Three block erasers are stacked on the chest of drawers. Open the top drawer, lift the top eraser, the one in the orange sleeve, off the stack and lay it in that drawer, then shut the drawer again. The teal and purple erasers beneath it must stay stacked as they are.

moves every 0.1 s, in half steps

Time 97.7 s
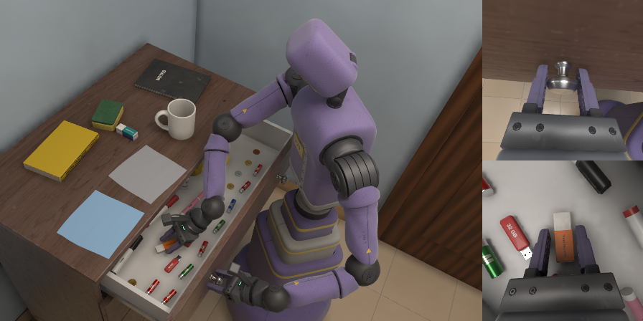C549 R484779405435572475452486587030e522717465 L518771379421543543548500588034e609738375

hold
R504490502
R504480502
R506460497
R507432493
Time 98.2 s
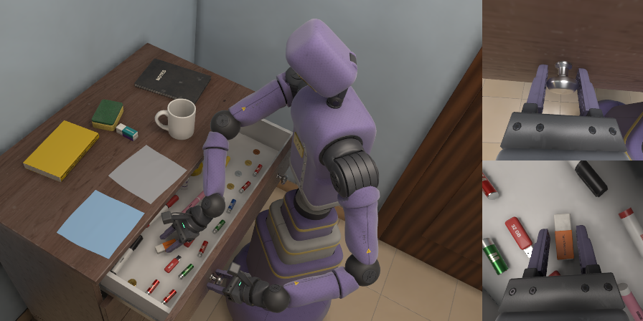C549 R485775404436572475452486586031e520714466 L518771379421543543548500588034e609738376

R507412491
R509402489
R509398487
R509398487e489444493
R507408489e493448493
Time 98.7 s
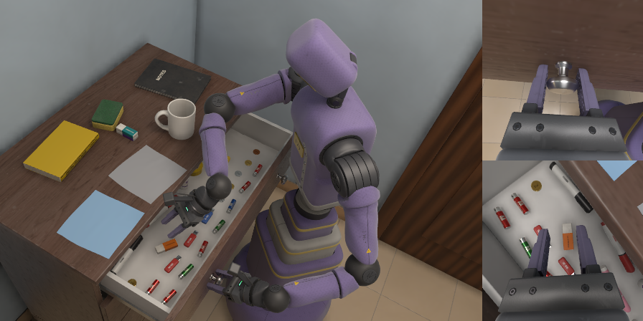C549 R486749401436572475452486586031e515700467 L518771379421543543548500588034e609738376

R507430491e497462494
R506456495
R504480500
hold
hold
hold
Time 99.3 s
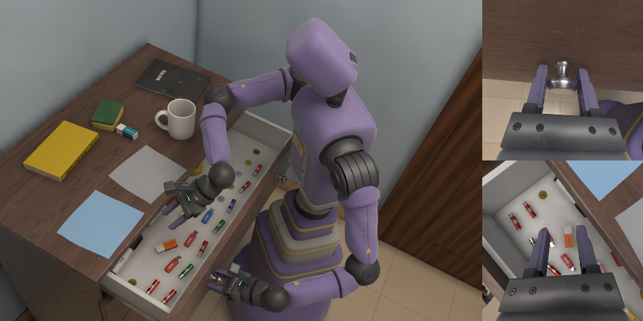C549 R487738400436573475452486586031e515694467 L518771379421543543548500588034e609737376

hold
R500500502
hold
hold
R504498504
hold
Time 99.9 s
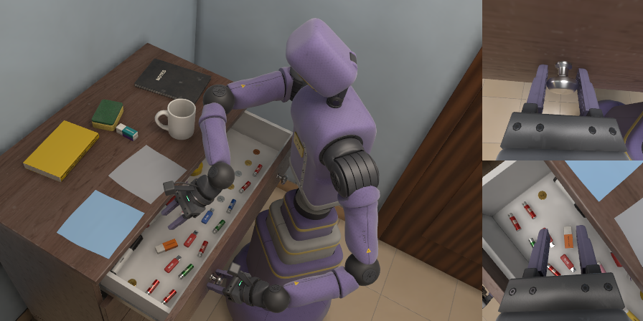C549 R487739400436572475452486586031e515694467 L518771379421543543548500588034e609737376

R504498502500500502518 L510498499
R511494507498500502500 L499498506
R522488514496500500500 L483498514
R531480527492500501500 L476498517
R536474539488500501500 L466498522
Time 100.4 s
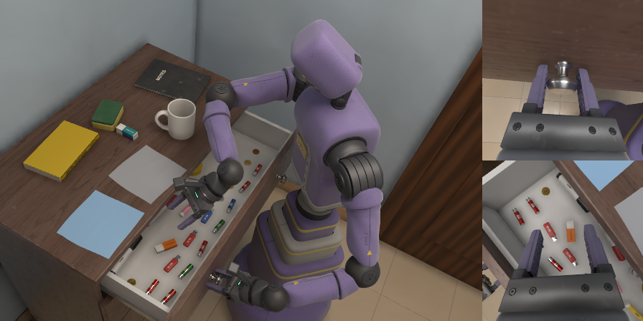C549 R493736402435571473451488587049e514693470 L517771380421544543548500588034e607738375

R541470544486500501500 L462498524
R549470543488500501500 L462498524
R552470539488500503500 L466498524
R550470533488498503500 L466498522
R537476526492498501500 L464498524
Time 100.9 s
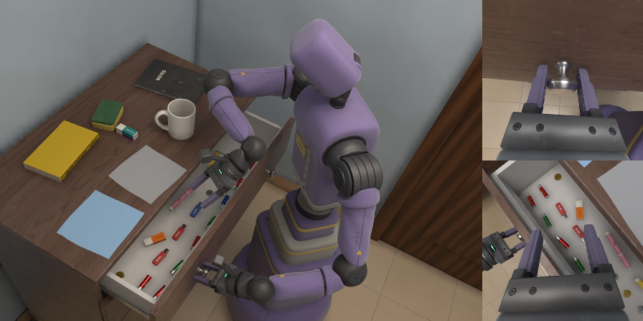C549 R504728412433566465451497587049e512691480 L509771384421544543548499588034e599739376

R524486518494500501500 L462498524
R511492509 L458498526
Re501492492 L455498529
L451498531
R500500504 L451498531
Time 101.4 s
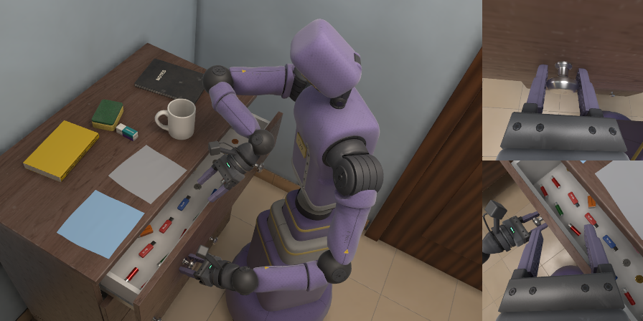C549 R508725415433564462451500587049e511690481 L500771389422544543548499588034e590741378

L451498531
L451498531
L451498531
L451498531
L451498531
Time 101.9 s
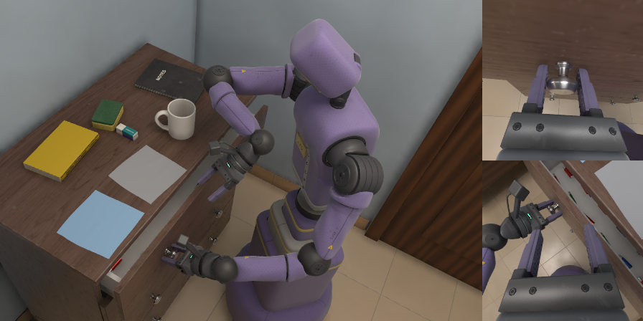C549 R508725415433564462451500587049e511690481 L486771397422544544548499588034e578741383

L451498531
L455498529
L458498526
L464498522
L470498519
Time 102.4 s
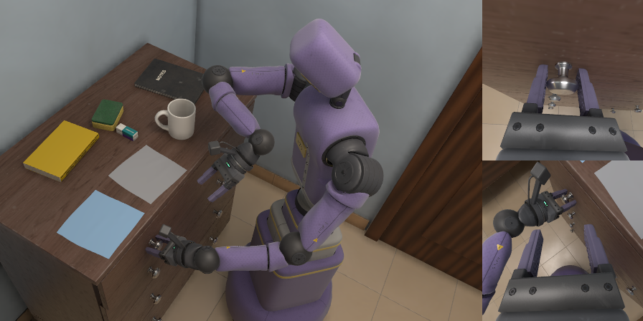C549 R508725415433564462451500587049e511690481 L476771402422544544548499588034e567739388

L478498516
L481498514
L502498502500500500500
L502498502
hold
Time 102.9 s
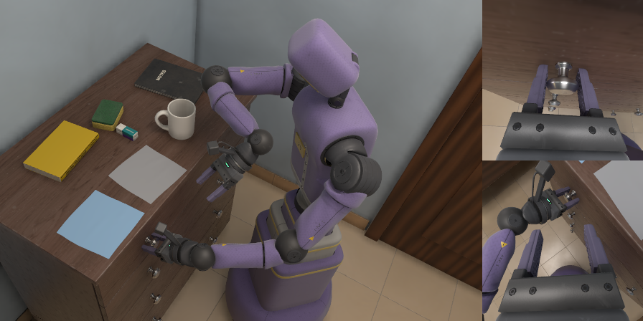C549 R508726415433564462451500587049e511690481 L473771404421544543548499588034e566738388

L500498504
hold
hold
hold
hold
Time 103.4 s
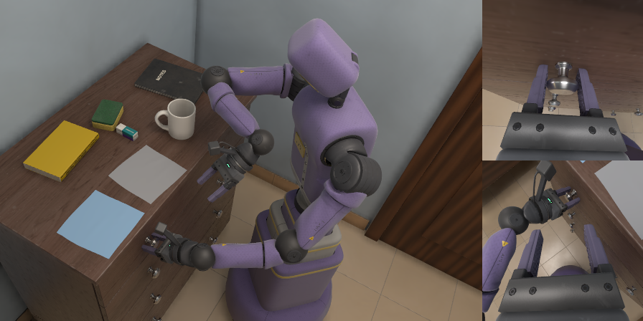C549 R508726415433564462451500587049e511690480 L473771404421544543548499588034e566738388

L502498502500500500510
hold
hold
hold
L502496504500500500508
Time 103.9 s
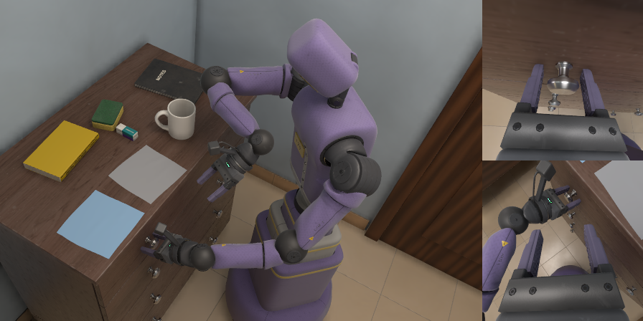C549 R508726415433564462451500587049e512690480 L473771404421544543548499588044e566738388

hold
hold
hold
L506496499500500500504
L514494495
L525492489
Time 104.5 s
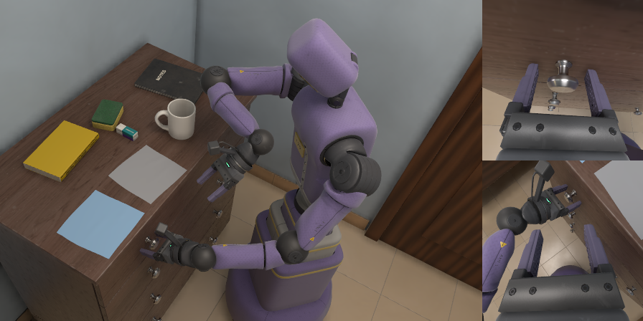C549 R508726415433564462451500587049e512690480 L474771403422544543548498588056e567739388

L540490482
L554486474
L563482467
L559480470
L546484479
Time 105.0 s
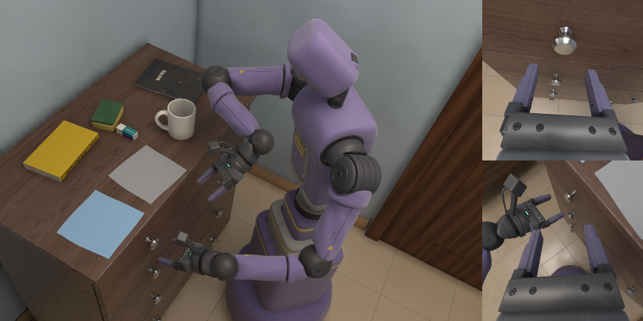C549 R508726415433564462451500587049e512690480 L488767395421544543548499588056e582741380

L529490489
L514494497
L504498500
hold
hold
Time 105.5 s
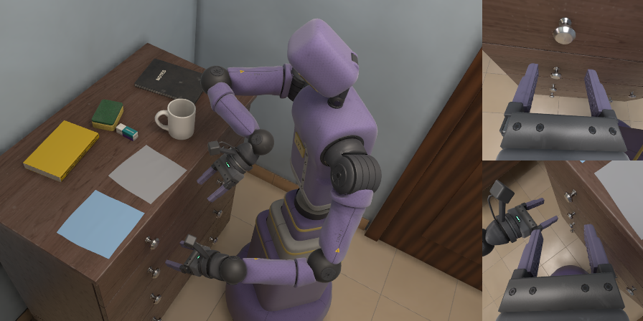C549 R508726415433564462451500587049e511690480 L492766394422544544548498588056e585740378

hold
hold
L502498504
hold
L500498504
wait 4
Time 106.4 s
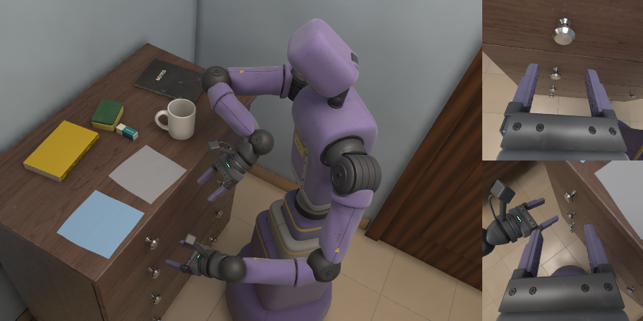C549 R508726415433564462451500587049e511690480 L492766394422544544548498588056e585740378

hold
hold
hold
hold
hold
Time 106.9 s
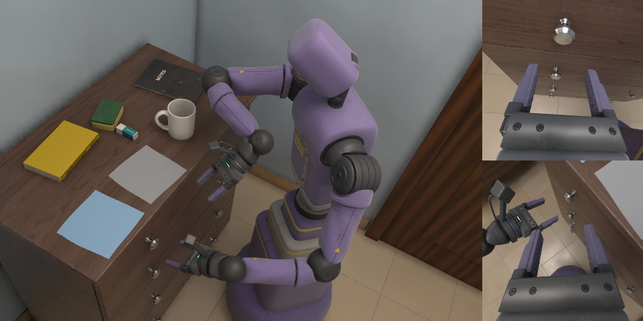C549 R508726415433564462451500587049e511690480 L492766394422544544548498588056e585740378

done
